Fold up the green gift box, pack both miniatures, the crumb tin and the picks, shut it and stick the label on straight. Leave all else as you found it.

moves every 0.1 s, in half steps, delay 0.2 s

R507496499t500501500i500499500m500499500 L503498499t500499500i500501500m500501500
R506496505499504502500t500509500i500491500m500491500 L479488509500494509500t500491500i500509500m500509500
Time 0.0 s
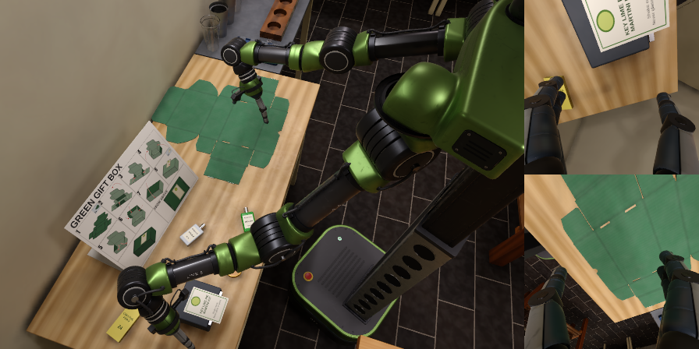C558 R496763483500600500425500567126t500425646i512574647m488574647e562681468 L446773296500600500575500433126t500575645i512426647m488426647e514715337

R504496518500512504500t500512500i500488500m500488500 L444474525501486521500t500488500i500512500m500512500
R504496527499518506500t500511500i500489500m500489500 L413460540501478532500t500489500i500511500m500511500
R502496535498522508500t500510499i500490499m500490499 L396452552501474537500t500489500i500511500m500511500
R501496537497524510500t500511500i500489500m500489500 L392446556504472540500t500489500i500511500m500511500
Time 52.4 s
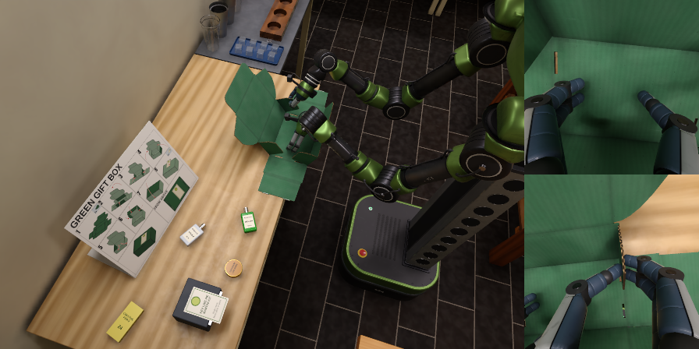C558 R537789512458590516534499594000t500508640i512522645m488523646e640775505 L540802478473596505530503595075t500546646i512455647m488453647e617777413

R517518475501536516500
R503512477494540508500t500514490i500488497 Lt500507500
R495510479488544505500
R492510480485544503500
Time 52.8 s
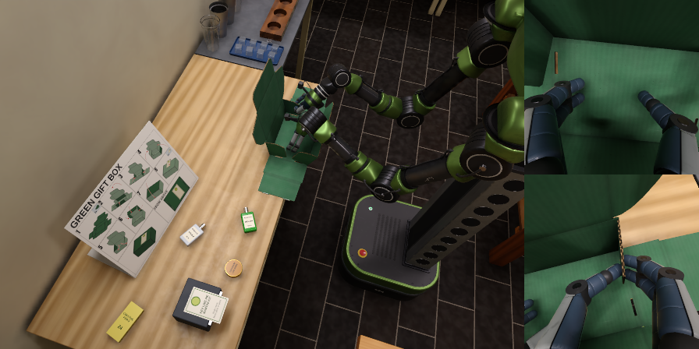C558 R542792509451583528549500587000t500508640i512522645m488523646e655782499 L540802478473596505530503595076t500547646i512455647m488454646e617777413

R490510481483544502500
R488508485480540508500 Lm500497501
R484506487476536512500t500515489i500489498
R483504489473534517500
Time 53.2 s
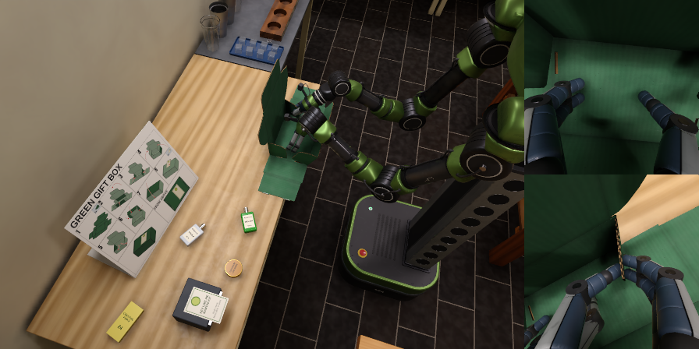C558 R540793506456584533568507573000t500508640i512522645m488523646e655782497 L540802478473596505530503595076t500547646i512455647m488454646e617777413

R482504491471534521500 Lt500506500
R480504492471532521500
R481506492471530521500t500517487i500491498 Lm500498501
R485506494478522516500
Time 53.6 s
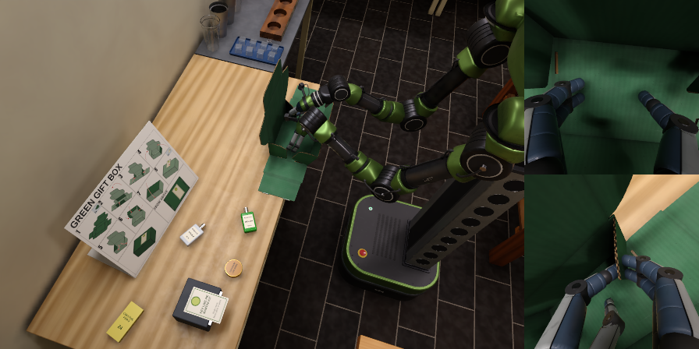C558 R538793504455584530579522557000t500507641i512521645m488524646e656782496 L540802478473596505530504595076t500547645i512455647m488454647e617777413

hold
hold
Rt500519486i500492499
Lt500505500
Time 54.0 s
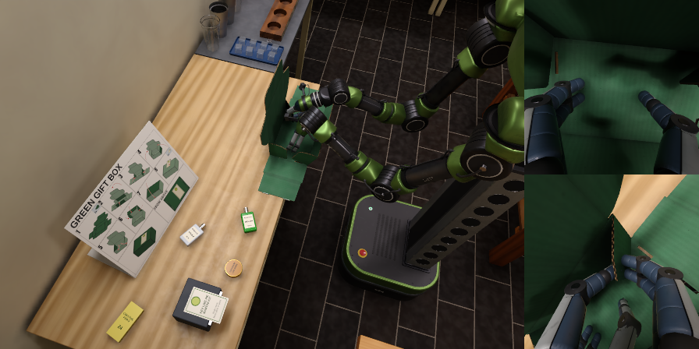C558 R536793503452583527583533545000t500505641i512521645m488524646e657783495 L540802478473596504529504595076t500547645i512455647m488454647e617777413

hold
R503506499499500506500
R508510497501500516500 Lm500498500
R511510497503500520500t500520485 L503524499t500505501
Lm500499500
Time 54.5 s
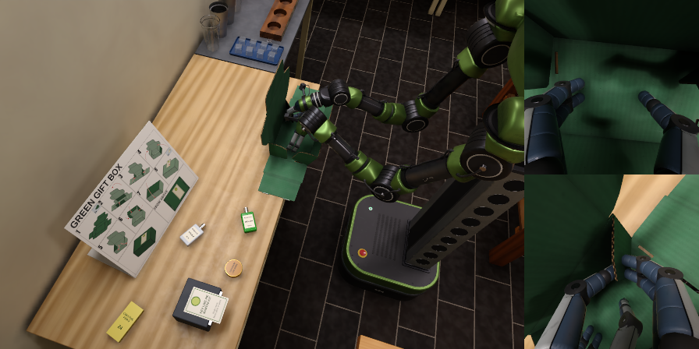C558 R536793503451582528582534545000t500505641i512522645m488524646e658783495 L540802478473596504529504595076t500547645i512455647m488454647e617777413

hold
hold
hold
hold
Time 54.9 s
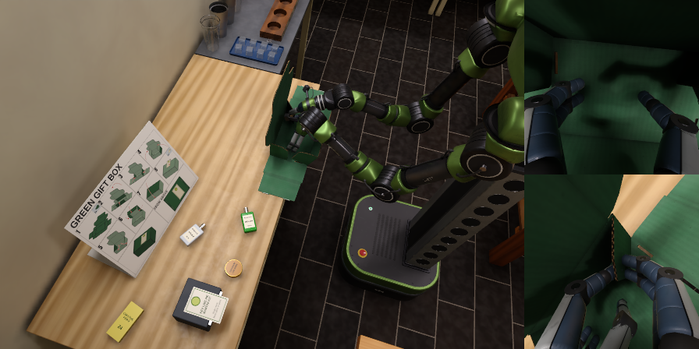C558 R537793503445578529580539546000t500506641i512522645m488525646e663784495 L540802478473596505530503595076t500547645i512455647m488453646e617777413

R497504501496500500500t500520484i500493500 Lt500496500i500505500m500505500
R495504502495500497500 L503520499t500495500
R495502502495500493500 L501500498498500499500i500505500
R495502502495500493500 L502474496500500500500t500494501i500504500
R495502502 L502448496i500503500
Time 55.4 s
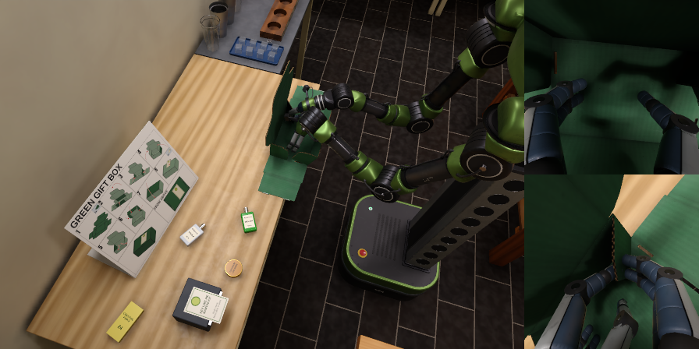C558 R537793503446579529580539546000t500506641i512522646m488525646e663784495 L540802478473596505530504595073t500546645i512458647m488453646e617777413

R499502502496500498500 L504426497t500496500m500505500
L508418497t500496499i500504499m500504500
Rt500521483i500491498 L508418493t500486498i500511499m500511500
L507422474501500498500t500497500i500502500m500502500
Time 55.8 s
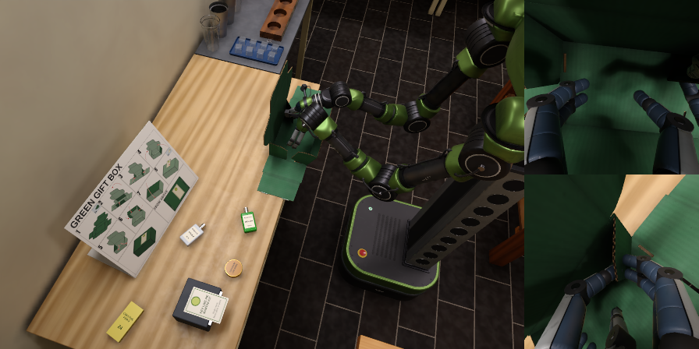C558 R536793503449581528582536545001t500506641i512523646m488525646e660784495 L540795478473596505530503595063t500540646i512461647m488459646e615776414

L505426448504498500500t500503500i500497500
L500434414508496502500t500509501
L497444385511496506500
L494462366513496509500t500502500
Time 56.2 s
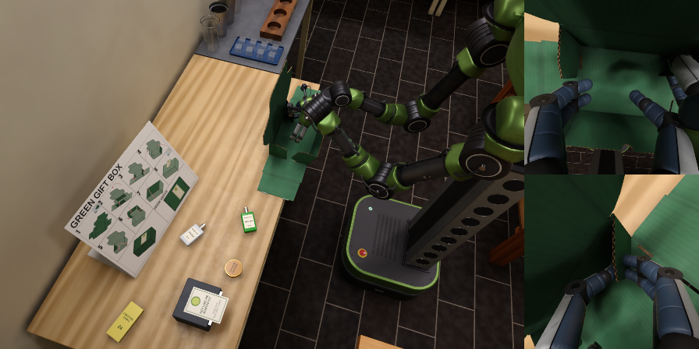C558 R536793503449581528582536545000t500506641i512523646m488525646e660784495 L541782473473596506529502596056t500536645i512464646m488463646e613775415

L491478358516498513500
L495500355518500518500i500500501
L499520355517502520500
L510542361517504523500
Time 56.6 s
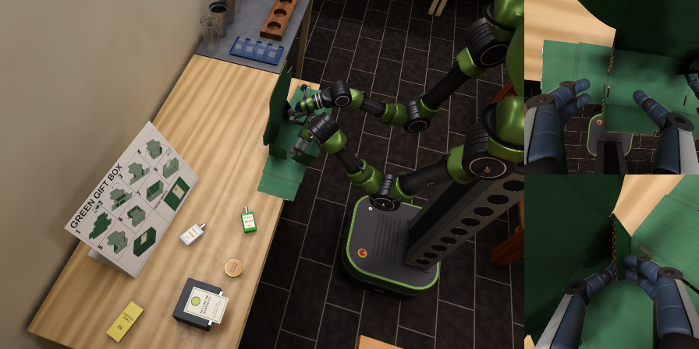C558 R536793503449581528582536545000t500506641i512523646m488525646e660784495 L539776452468594514528496596061t500540645i512462646m488462646e615778405

L518562367518504525500
Ri500492499 L529580380520504526500
L538594393519504528500
L543606410518502530500
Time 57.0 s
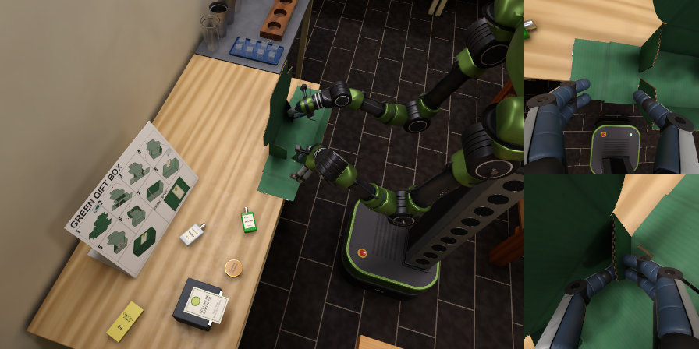C558 R536793503449581528582536545000t500506641i512523646m488525646e660784495 L540783430457587524531489595061t500540645i512462647m488462646e628784393

L542616425515498532500
L532626438510492537500
L522628449505486539500
L513596466500488530500
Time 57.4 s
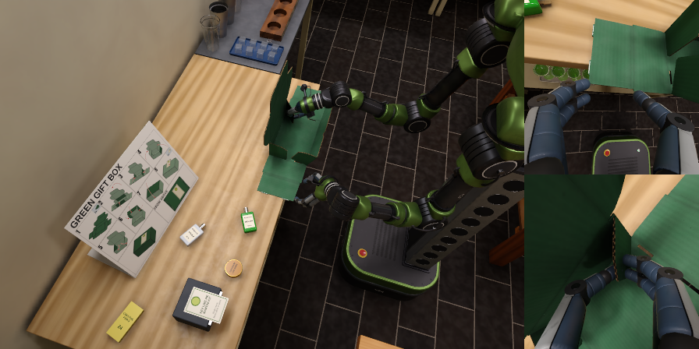C558 R536793503449581528582536545000t500506641i512523646m488525646e660784495 L546800416443575533534485593061t500540645i512462647m488462646e651787390

L508554481
L504520493
hold
hold
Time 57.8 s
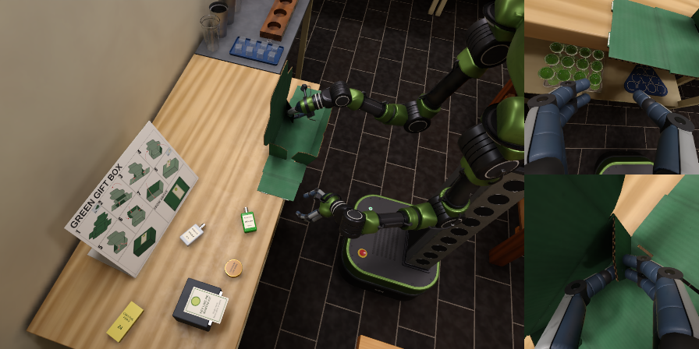C558 R536793503449581528582536545000t500506641i512523646m488525646e660784495 L548814410431565531531488594061t500540645i512462647m488462646e665786393

hold
L491498504498500504500
L480494508495500504500
L472494510495500506500
L472494510492500507500
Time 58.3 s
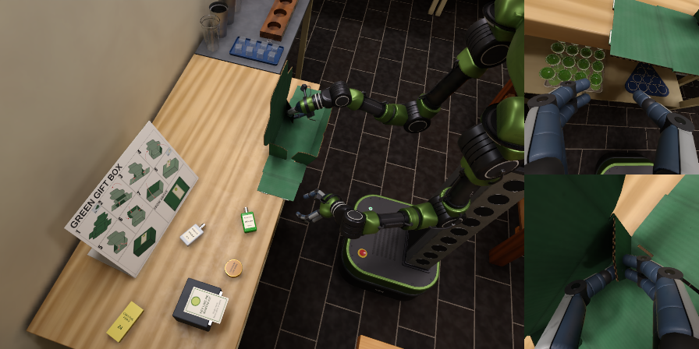C558 R536793503449581528582536545000t500506641i512523646m488525646e660784495 L547814410430565530531489595061t500540645i512462647m488462646e666786393

L471494512492500507500
L469492511492500507500
L469492511492500507500
L472490510494502508500
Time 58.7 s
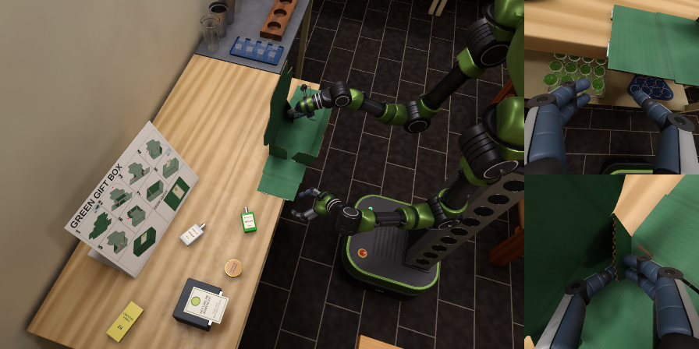C558 R536793503449581528582536545000t500506641i512523646m488525646e660784495 L543814411428564527531494595061t500540645i512462647m488462646e663786392

L476476508499506506500
L481462506504510502500
L485446503510516498500
L487434504513518496500
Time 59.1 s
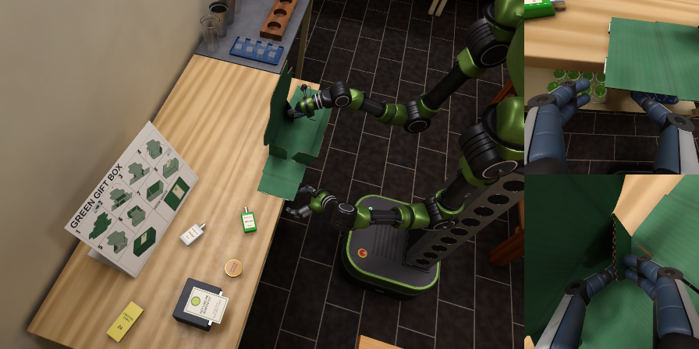C558 R536793503449581528582536545000t500506641i512523646m488525646e660784495 L538812413426562526532498595061t500540645i512462647m488462646e659787391

L493430510514520494500
L495430518514518491500
L499432524512518490500
L500436525510518489500
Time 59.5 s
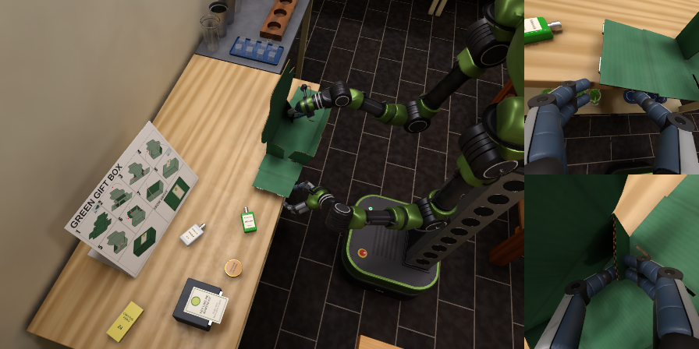C558 R536793503449581528582536545000t500507640i512523646m488525646e660784495 L535803414430561536540492591061t500539645i512462647m488462646e651787390

L501452519
L502472510505508496500
hold
hold
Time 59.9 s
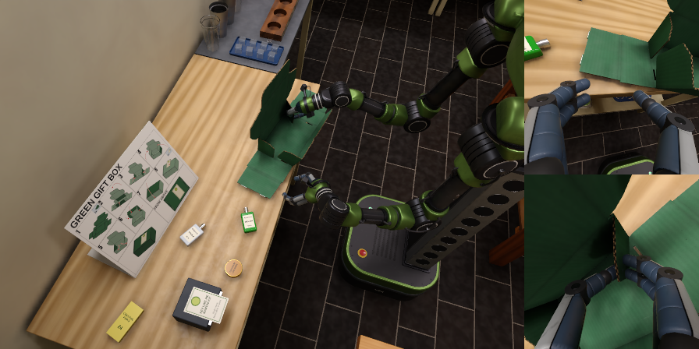C558 R536793503448581528581536545000t500507640i512523646m488525646e660784495 L535793418437562546548485586061t500540645i512462647m488462646e644787389

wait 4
L501500503
hold
hold
hold
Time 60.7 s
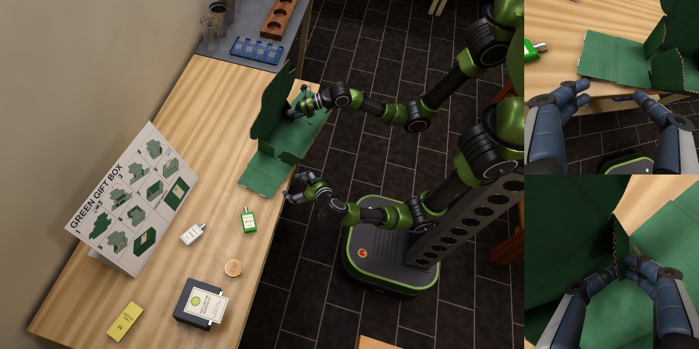C558 R536793503448581528581536545000t500507640i512523646m488525646e660784495 L535791418438562548549483585061t500540645i512462647m488462646e642786389

L469498524488500494500
L436496545476502485500
L404494563468502479500
L390496564466502478500
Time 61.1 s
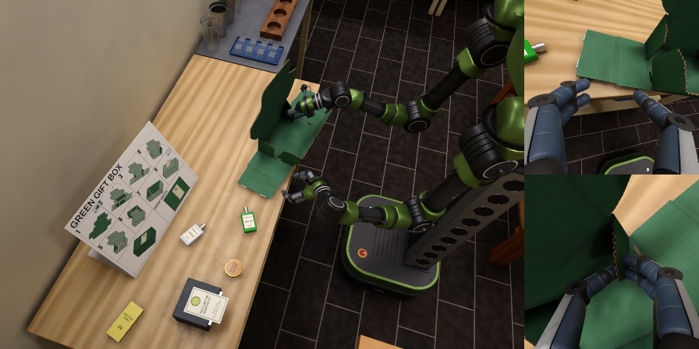C558 R536793503448581528581536545000t500507640i512523646m488525646e660784495 L533792420439565546549485586061t500540645i512462647m488462646e641786389

L383500560468500479500
L381504555471500478500
L380508552473498479500
L380512552474498477500
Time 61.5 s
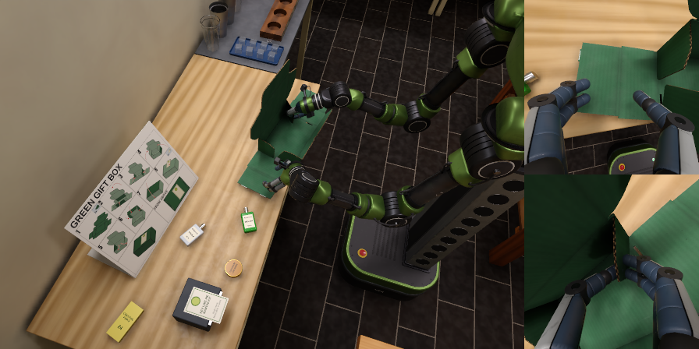C558 R536793503449581528582536545000t500507640i512523646m488525646e660784495 L515792430449579534548494587061t500540645i512462647m488462646e619781391

L380512557472498476500
L386512558472498476500
L414520548474498480500
L447532533482500486500
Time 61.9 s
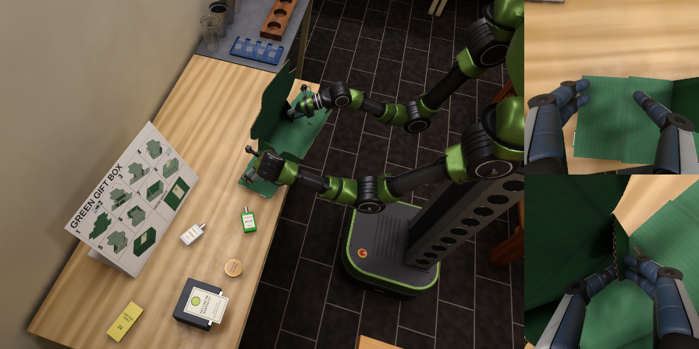C558 R536793503449581528582536545000t500507640i512523646m488525646e660784495 L495795438460589521548501588061t500540645i512462647m488462646e596768398

L478540516
L496540503
L505528498
Rm500479494
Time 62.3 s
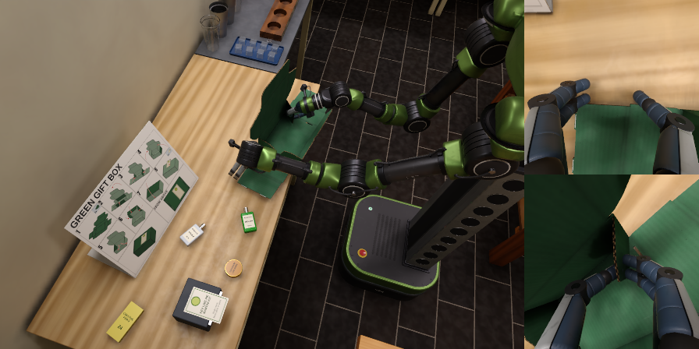C558 R536793503449581528582536545000t500507640i512523646m488525646e661784495 L486800443467594512548506588061t500540645i512462647m488462646e581754404

hold
L503502499
hold
hold
R504500497500496500500 L514502491498496499500t500500501
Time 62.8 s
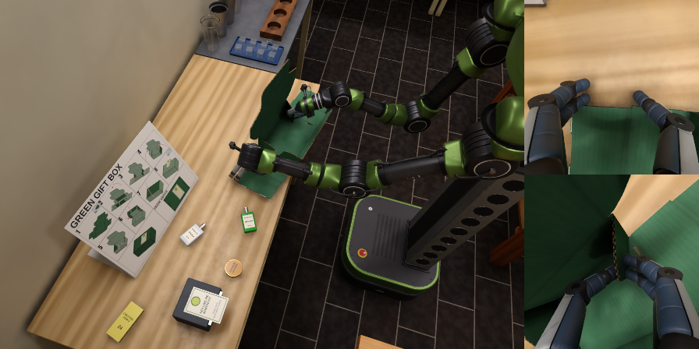C558 R536793503448581528581536545000t500507640i512523646m488525646e661784495 L487803443467594512548506588060t500539645i512462647m488462646e582754404

R507500495500492500500 L527502483498492499500
R510498494500488500500 L538502475498488499500
R511498492499486502500 L545502470497486501500
R513498493499484502500 L548502469497484501500
R512500495497484501500 L548504469498484499500
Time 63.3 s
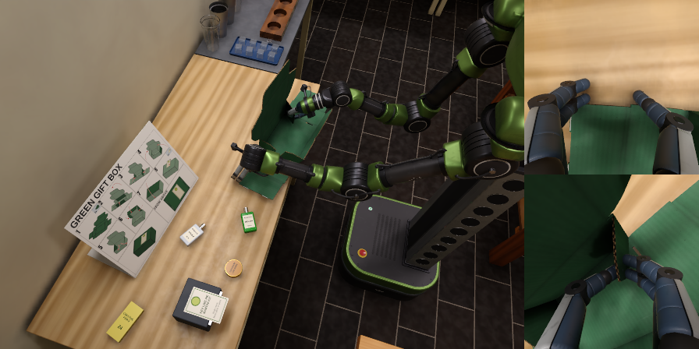C558 R536793503448581527580535548000t500507640i512523646m488525646e661784495 L489803441467594511545506589060t500539646i512462647m488462646e585758403

R512500495497484501500 L550504470498484499500t500499500
R510500494497484501500 L550504470498484499500
R510500494497484501500 L552504471498484499500
R510500494499486502500 L548504473498486499500
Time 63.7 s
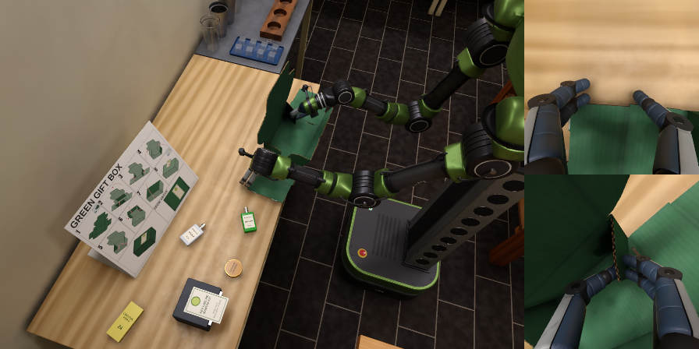C558 R538793501446581522576535555000t500507640i512522646m488525646e663784496 L496803436466594507537506593061t500539646i512462647m488462646e593766400

R509504496499490502500 L535504480500490500500
R505508498
R503512499 L510502494
R502512501
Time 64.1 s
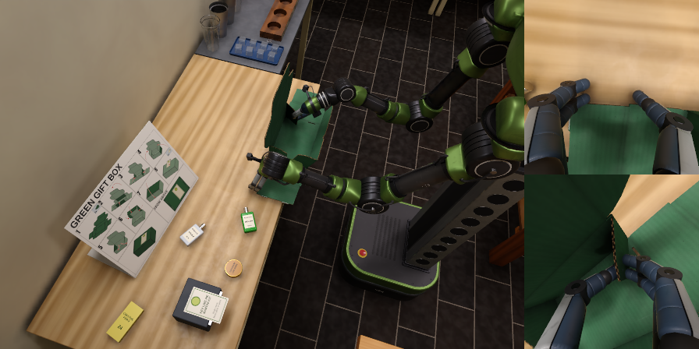C558 R539793500444581518571535561000t500507640i512522646m488525646e664784496 L503803432465594505529506595060t500539646i512462647m488462646e600771398

R502512501497500501500
hold
Lt500500499
hold
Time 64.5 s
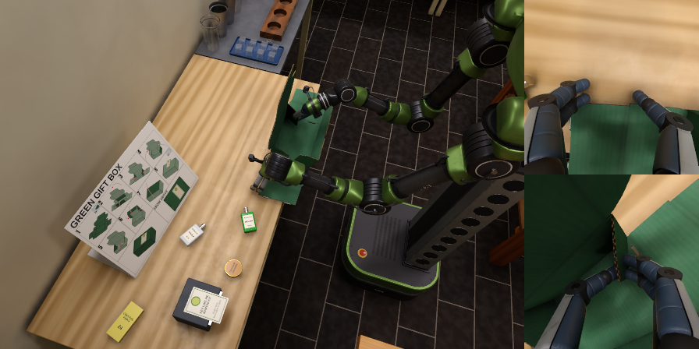C558 R540794500444581518570535562000t500507640i512522646m488525646e665785496 L505803431465594505528505596060t500539646i512462647m488462646e601772398

hold
R498506504495500497500 L497482492
R496504503494500495500 L497462485
R495504504493500492500 L508448477501500503500t500500501
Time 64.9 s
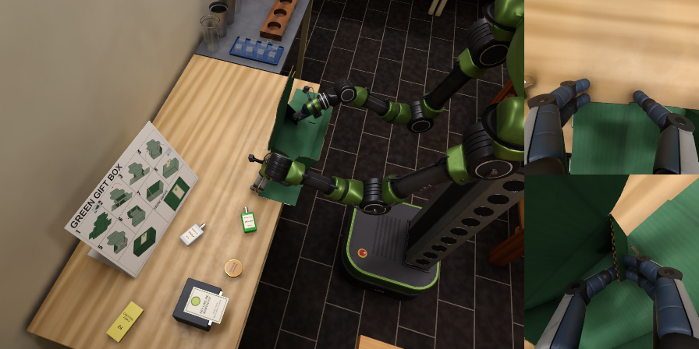C558 R540794500444581518570535562000t500507640i512522646m488525646e665785496 L505803431465594505528506596060t500539645i512462647m488462646e601772398

R494502503494500490500 L529450470504502505500
R495502504494500490500 L564466464509504509500
R496500503496500491500 L597480458513506514500
L619492454517506520500
